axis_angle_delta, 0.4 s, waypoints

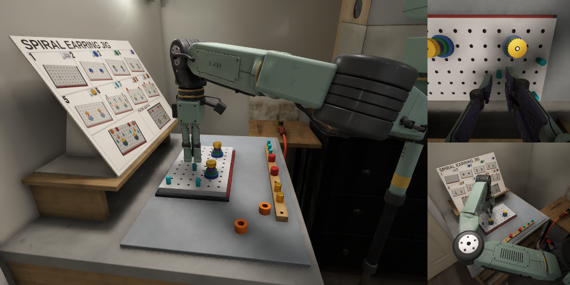R 738 35 83, 0 0 -100, -1 100 0, 21. Base. Camera 601 588 345, 14 -91 -38, -99 -14 -1

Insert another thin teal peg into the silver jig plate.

position: -5.2 -4.5 3.1; rotation: 0.31 0.95 -0.08 0.1; gripper: 2.6
base: 0.0 0.0 0.0
